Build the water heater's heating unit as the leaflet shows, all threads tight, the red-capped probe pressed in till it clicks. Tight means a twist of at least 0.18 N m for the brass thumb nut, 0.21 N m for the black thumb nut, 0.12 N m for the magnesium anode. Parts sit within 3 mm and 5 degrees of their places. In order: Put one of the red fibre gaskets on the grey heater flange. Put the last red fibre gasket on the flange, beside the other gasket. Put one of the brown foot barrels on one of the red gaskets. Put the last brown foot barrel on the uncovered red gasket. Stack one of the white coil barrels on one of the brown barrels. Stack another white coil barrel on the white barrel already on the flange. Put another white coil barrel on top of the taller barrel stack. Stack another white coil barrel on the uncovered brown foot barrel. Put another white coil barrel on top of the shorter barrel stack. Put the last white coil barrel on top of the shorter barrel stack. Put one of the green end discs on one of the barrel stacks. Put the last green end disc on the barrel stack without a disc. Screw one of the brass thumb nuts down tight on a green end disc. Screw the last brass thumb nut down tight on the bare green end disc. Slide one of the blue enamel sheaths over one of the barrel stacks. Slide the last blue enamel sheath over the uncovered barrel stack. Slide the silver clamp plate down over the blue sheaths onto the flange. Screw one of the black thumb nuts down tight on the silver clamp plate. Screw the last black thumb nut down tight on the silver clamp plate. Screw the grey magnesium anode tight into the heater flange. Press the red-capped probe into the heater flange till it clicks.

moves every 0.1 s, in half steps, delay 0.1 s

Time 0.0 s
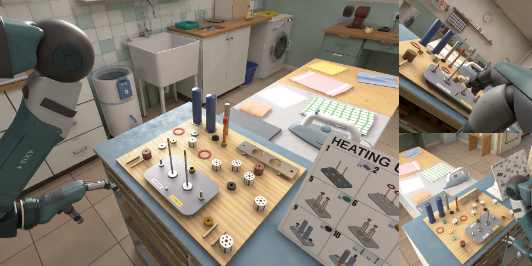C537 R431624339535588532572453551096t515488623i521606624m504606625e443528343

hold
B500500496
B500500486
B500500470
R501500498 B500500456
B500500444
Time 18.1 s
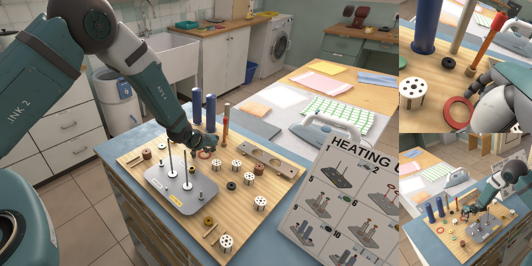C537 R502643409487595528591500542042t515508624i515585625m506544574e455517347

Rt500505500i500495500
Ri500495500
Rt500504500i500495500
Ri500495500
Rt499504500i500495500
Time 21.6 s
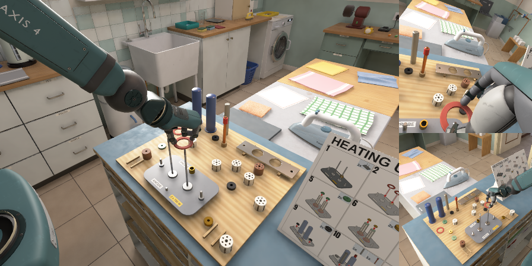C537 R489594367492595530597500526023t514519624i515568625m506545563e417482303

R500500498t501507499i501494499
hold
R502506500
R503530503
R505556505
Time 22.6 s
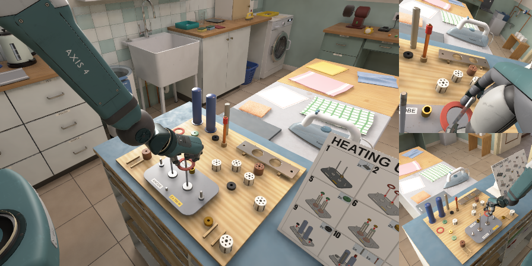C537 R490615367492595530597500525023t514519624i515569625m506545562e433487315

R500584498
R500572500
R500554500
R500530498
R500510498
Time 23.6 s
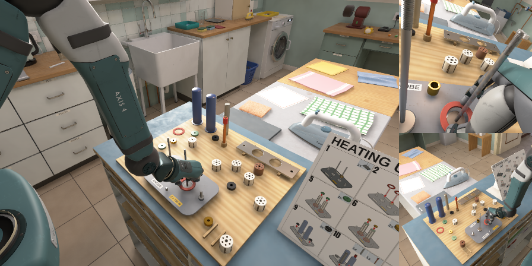C537 R490635367492595530597500525023t514519624i515569625m506545562e450500328

R500512500m500500501
R500508500t501504499i500497499m500500503
R500506500t501500500i500504500m500498507
Rt501496500i500509500m500499507
Ri500510501m500500506
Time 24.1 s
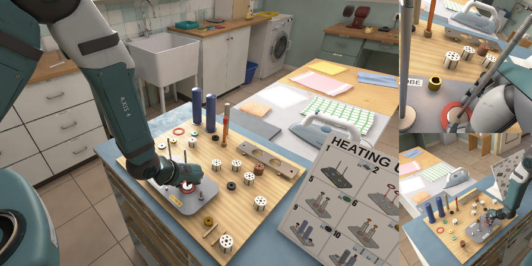C537 R490638367492595530597500525022t515520624i515570625m506543567e452503330

Rt500495500m500500506
Rt500498500i500502500
R500494500
R500468500
R498438500
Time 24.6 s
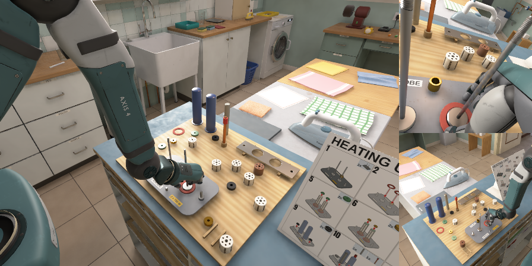C537 R490637367492595530597500525031t515515624i515578625m506543574e452502330

R498412500
R500398500
R500392500
R500392502t500495500i500505500
R501396513500498500500
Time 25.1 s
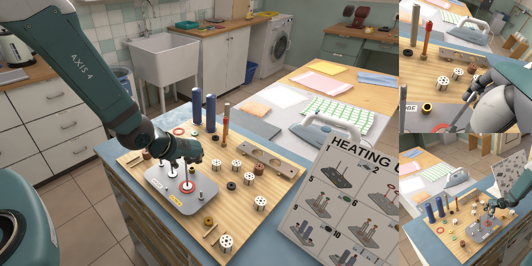C537 R490612367493595530597500525031t515515624i515578625m506543574e434488316

R500408531500494500500
R501448562500488502500
R500490593500482502500
R498518607500480500500
R494528608500482500500
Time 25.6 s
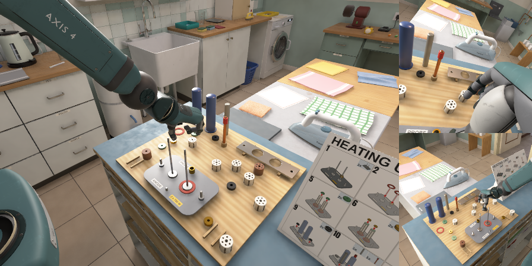C537 R490598381489595529594500534038t515510624i515583625m506543574e424484311

R488534604502482500500
R484540603502482499500
R481546600502484499500
R478552598502484500500
R475558593502486500500
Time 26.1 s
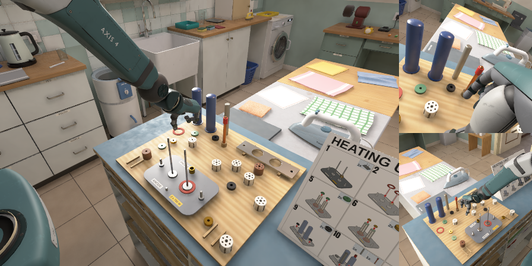C537 R486608407485595527587500549038t515510624i515583625m506543574e434492328

R472564588502486500500
R470568585502486500500
R468570581500486498500
R466570578502486499500
R467568574502488500500
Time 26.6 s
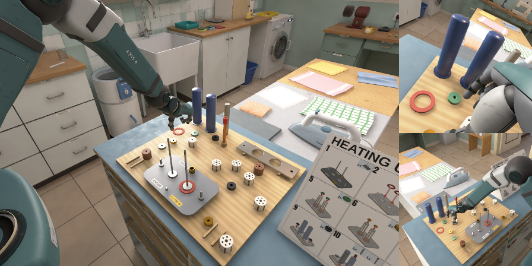C537 R479625429481595524580500560038t515510624i515583625m506543574e439506347

R474558562502492500500
R483544543502494500500
R490522522
hold
hold
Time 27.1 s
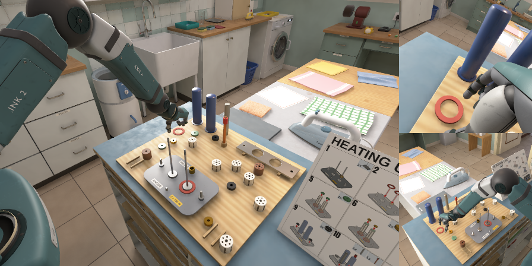C537 R474635441480595524577500564038t515510624i515583625m506543574e439518358

hold
R505518520500498500500
R509534537
R508540533500498500500
R504532516
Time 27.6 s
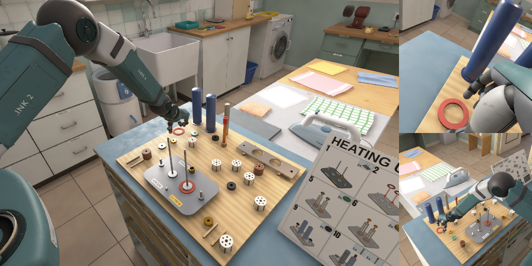C537 R475640446480595523576500565038t515510624i515583625m506543574e440523361

R501518504
hold
hold
Rt500507500i500495500
hold
Ri500495500
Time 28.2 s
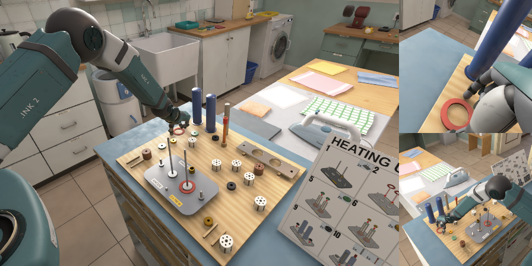C537 R475643447480595523576500565038t515510624i515582625m506543574e441527363

Rt500505500i500495500
Ri500495500
Ri500495500
Rt500499500i500495500
Ri500495500
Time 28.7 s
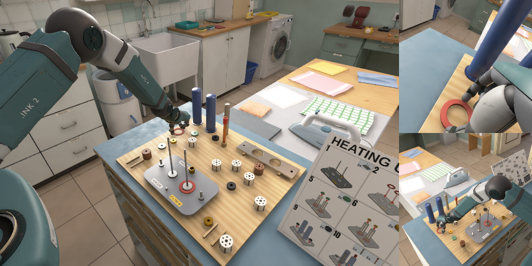C537 R475643447480595524576500565029t516515624i515575625m506543574e441527363

Ri500495500
Ri500494500
Rt499504500i500496499
Rt500508500i501494499m500500498
Rt500510499i501493498m500500497
Rt500508499
Rt500508499i500494499m500500497
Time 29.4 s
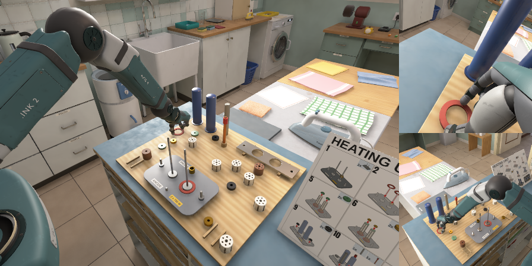C537 R475643447480595524576500565022t516519624i516568625m506543572e441527363

Rt499506499i500494499
Rt499507499i500493499m500500497
R500504498t500508499i501492499
R500498498t500509499i501491498m500501498
R501486494t500511498i501490497m500501498
R504464484500502500500t500512498i501489497m500501498
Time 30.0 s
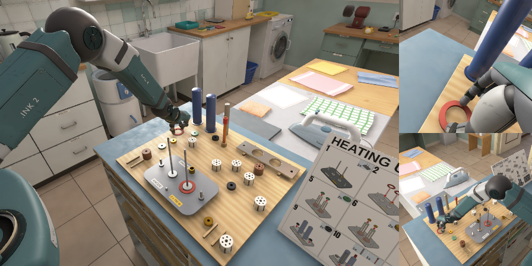C537 R476642447480595524576500565021t516520624i516567625m506544568e441526363

R507442471500504500500t500509499i501492498m500500497
R511424457500504500500t500506499i501494499m500500497
R513412450500506500500
R512406443500506500500t500509498i500492498m500501498
R513406441498508501500t500511498i501490497
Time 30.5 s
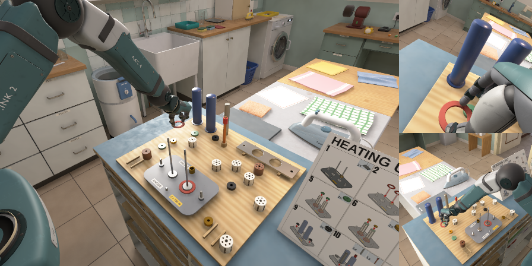C537 R478625438481595525578499562021t516520624i516567625m506544564e439513354

R513408439498508501500t500513498i501488497
R512412437500508500500t501515497i502486496
R509414432500508500500t501517496i502484495
R508416428498508500500i502483495
R507422423498510501500t501517496
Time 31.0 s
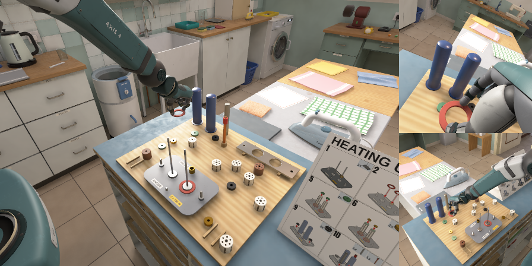C537 R481601421483595526583499556021t515520624i516568625m506545563e432495335

R504430417498510501500
R500442407500510500500
R494458402500512500500
R487486396498512501500
R481510394498512501500
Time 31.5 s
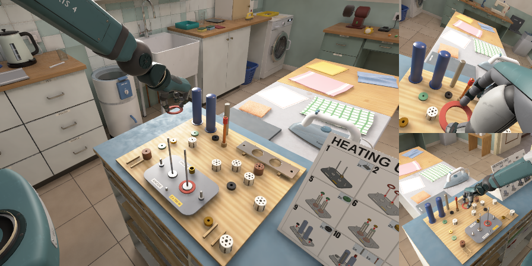C537 R480586398486595528588499547021t515520624i516568625m506545563e421484314

R477526395498512500500
R478534406500512500500
R487554451498506500500
R500572500498498501500
R506588516t501514497i502486496
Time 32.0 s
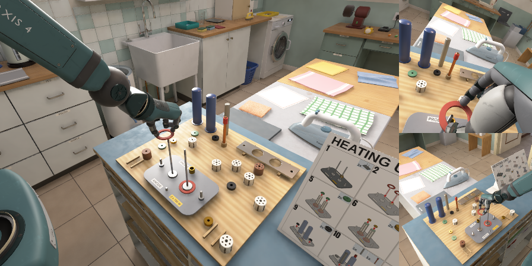C537 R475596378488595529591499541021t515520624i516567625m506545563e415481304

R504590507t500508499i501492498
R499588498t500510498i501490497
R499588498t501508499i501492498
R502590500t500506499i500494499
R502588500
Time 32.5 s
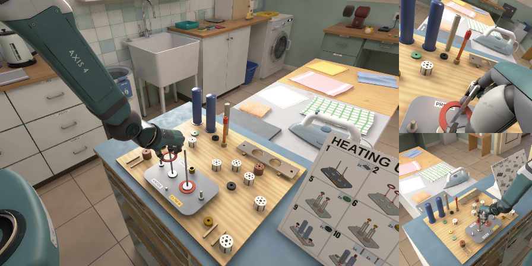C537 R476619379487595528591500541021t515520624i516567625m506545563e431489322

R500576498
R499558498i501494498
R500532498
R500512500
hold
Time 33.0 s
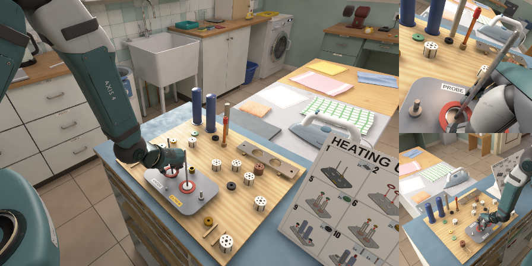C537 R476634379487595528591500541022t515520624i515568625m506545563e443500334

hold
R506506501
R508512502
R506514501500500500500
R502512500i501494499
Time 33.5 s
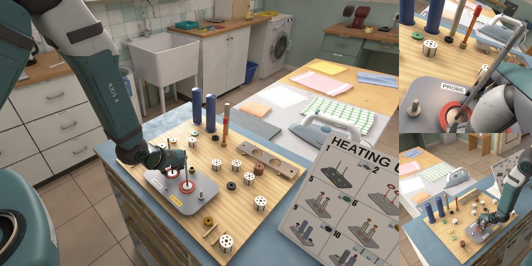C537 R477636380487595528591500541022t515520624i515568625m506545563e445501336

R502508499t500504499i500498499m500499502
Rt500499500i500505500m500498507
R500502500t500495500i500510500m500500508
Ri500510501m500500509
hold
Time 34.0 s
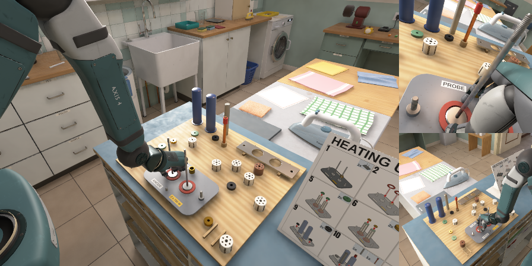C537 R477638380487595528591500541027t515518624i515574625m506544570e446502337

hold
R500474500
R500444500
R500422498
R500412498
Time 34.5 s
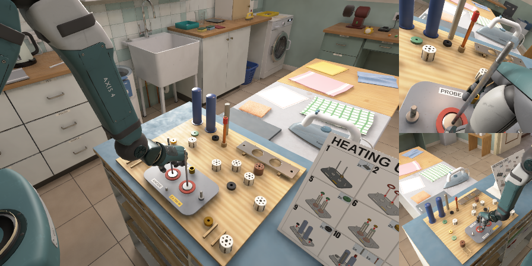C537 R477630380487595528591500541031t515515624i515578625m506544574e443498333

R500406500
R500404500
R500406500
R500412500
R500428502
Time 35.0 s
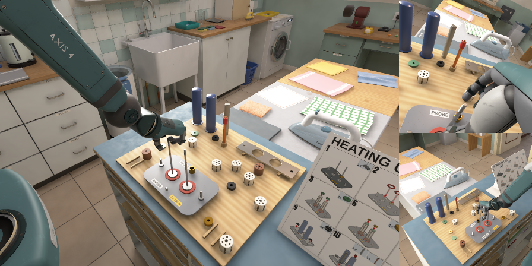C537 R477606380488595528591500541031t515515624i515578625m506544574e426485315

R500448502
R500472502
hold
hold
hold
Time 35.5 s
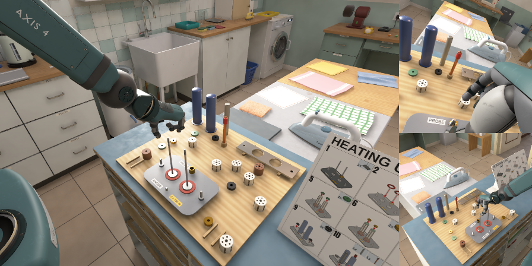C537 R477596380487595528591500541031t515515624i515578625m506544574e418482307

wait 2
Rt500497501i501504501m500499504
Rt500489501i503513501m499504522
Rt500480500i505518500m498527543
Rt500477498i506522498m499552544
Rt500483498i506515498m500555527
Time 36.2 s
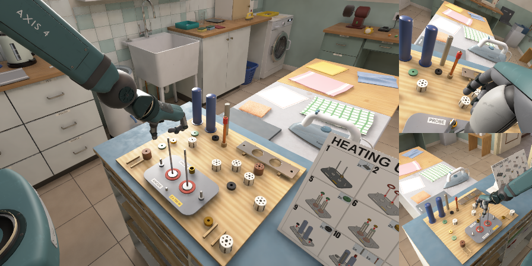C537 R477597380487595528591500541060t515501625i519594626m504557610e418482307

Ri504508498m502535506
Rm502517499
hold
R498502501t500505501i500495500m501493500
R483520512502496500500t500516501i500490500m500487500
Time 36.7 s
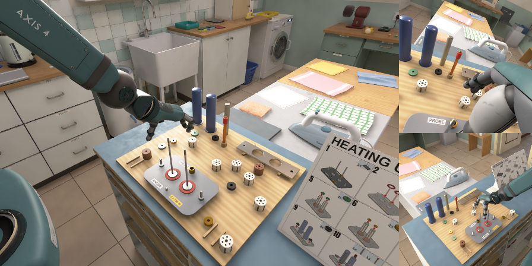C537 R477597380487595528591500541096t515488623i524602626m506605625e418482307

R463542526502490500500t500515501m500487500
R447560538502484500500t500512500i500495498m500487500
R439568547502482500500t500511500i500493499m500488501
R435572548501482502500t500513500i500489500m500488501
R432572549501482502500t500512500i500488500m500488500
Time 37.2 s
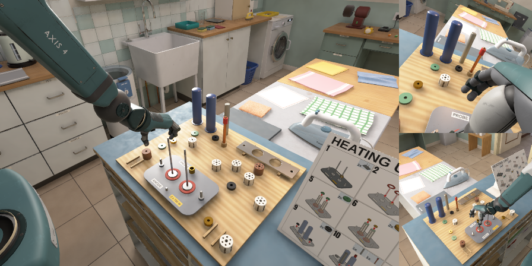C537 R465610388484595528586500551062t515509625i524588625m507584625e423485317

R432572549504482501500t500509500i500488500m500494500
R433568545504482501500t500502500i500495500m500495500
R443556537501486502500t500502500i500495500m500498500
R458542529501490502500i500499500
R476522515502494500500t500508498i500495499m500495498
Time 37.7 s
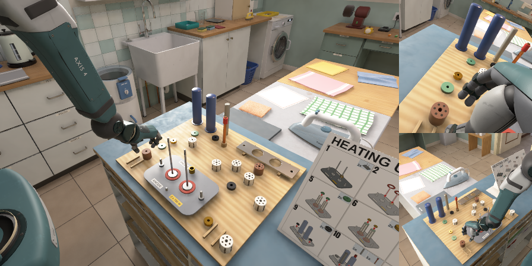C537 R450627399478594526577500563041t515518625i524575626m506574626e428494337

Rt500503499i500498499m500498499
Rt500499500i501500500m500501500
R500500500t500497501i500501501
R501504504
R502520523500498500500
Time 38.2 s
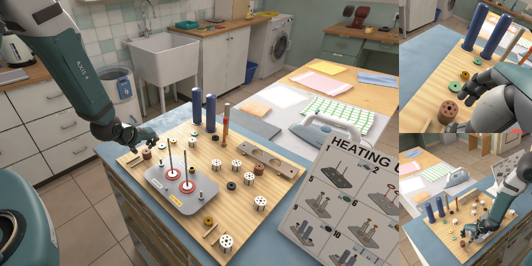C537 R448629400478594526576500565038t515520624i524573626m507573625e428497340

R504538540
R506548534500498500500
R502546515
R500528500
R500510498
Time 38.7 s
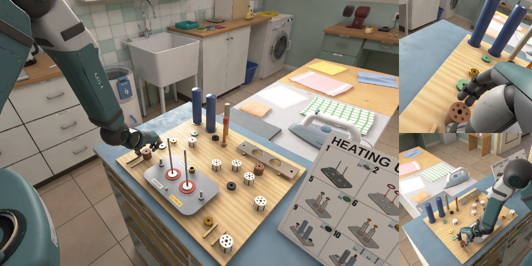C537 R448639406477594526575500566038t515520624i524573626m507573625e431505350

hold
Rt500506500i500494500m500495500
hold
Rt500505500i500493500m500495500
Rt500499500m500495500
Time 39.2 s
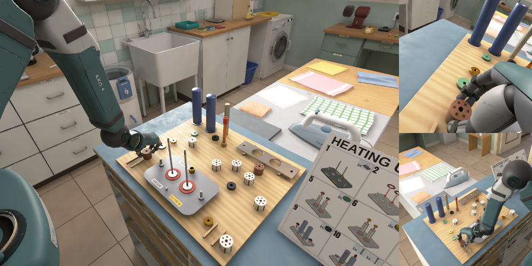C537 R449639406478594526575500566030t515524624i524568626m506569625e432506351

Rt500499500i500499499m500495500
Rt500502500i500497499m500500499
Rt501509498i500496499m500500499
Rt501514497i499494499m500498499
Rt501513497i499493499m500496499
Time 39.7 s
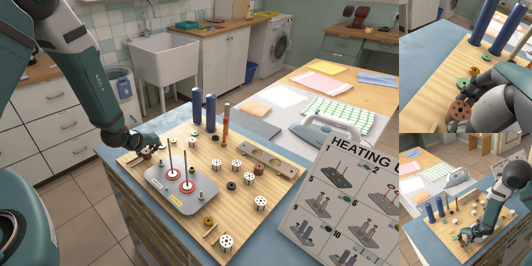C537 R449639406478594526575500566028t515524624i524566626m507567625e432506351

Ri499492498
Rm500495499
hold
Rt501512497
R502496500t501513497
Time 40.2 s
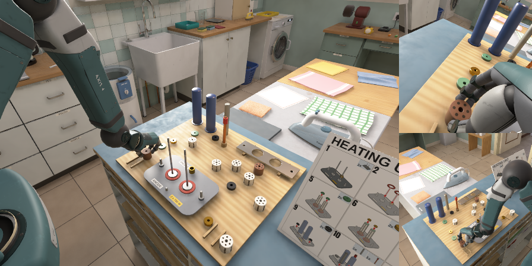C537 R449639406478594526575500566026t515525624i524566626m507567625e432506351

R507474496500502500500
R515448489500504500500i499492498m499495498
R528422478500508500500t502514497
R538408470500512500500
R545400468500514500500
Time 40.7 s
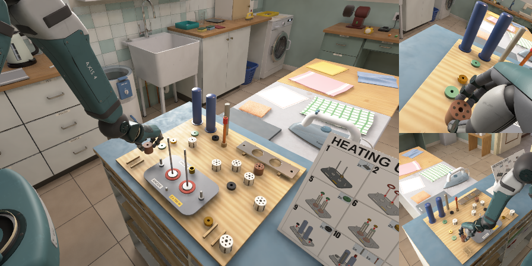C537 R453627403479594527578500562026t515525624i525566626m506566625e430498342

R546402464500514500500
R549404463500514500500
R549406459498516500500
R553408453498516500500
R554414448500518500500
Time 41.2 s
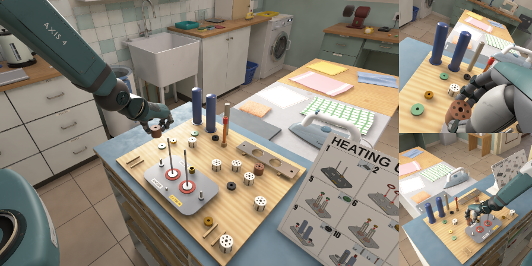C537 R465602394482594530586500551026t515525624i525566626m506566625e422485318

R559430436500522500500
R559452428500524500500
R548490440500518500500
R531520458498512500500
R516524479
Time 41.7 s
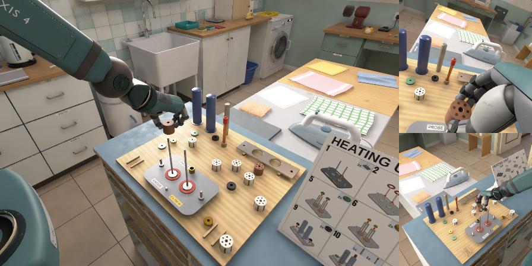C537 R478590379488594533593500536026t515525624i525566626m506566625e413481303

R506512491
R503502497
hold
hold
hold
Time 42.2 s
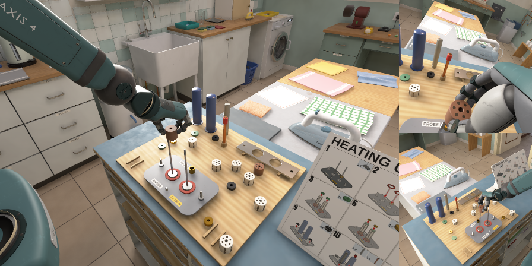C537 R479592377488594532594500534026t515525624i525566626m506566625e415481304

R488502507500496500500
R478506515500494500500
R481508512500494500500
R490508506
R498508501
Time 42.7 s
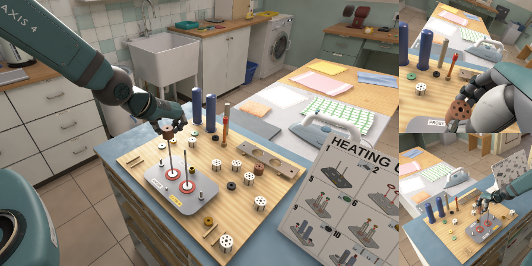C537 R476594379487594531593500538026t515525624i525566626m506566625e415482304

R500506500
R500506500
hold
R500504500
R500504500
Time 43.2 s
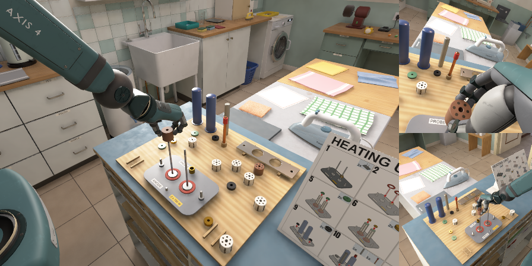C537 R476595379487594531593500538026t515525624i525566626m506566625e416482306

R500504500t503514497i498491498
hold
hold
hold
R500524500
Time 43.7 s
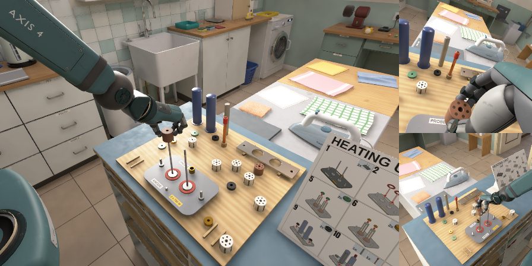C537 R476596379487594531593500538026t516525624i524566626m506566625e417482306

R500552500
R500574500
R500582500
R500586500
R500586498t501513496m501496498
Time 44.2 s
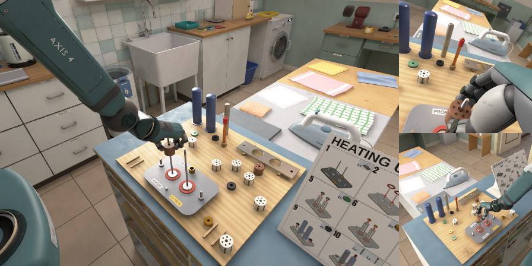C537 R476612379487594531593500538026t516525624i524566626m506566625e426485316

R500584498
R500578500
R500560500
R500538500t500510498i499493498m500497499
R500520498t500504500i500498500m500499500
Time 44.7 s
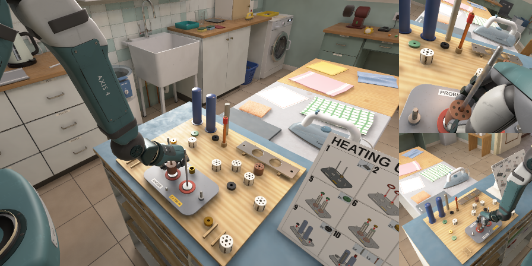C537 R476631379487594531593500538026t516525624i524566626m507566624e441497332

R500508498t500499500i500501500m500501500
Rt501497500i500504500m500503500
Rt501495500i500505500m500505500
R500500500t500495500i500508499m500506500
Rt500498500i500505499
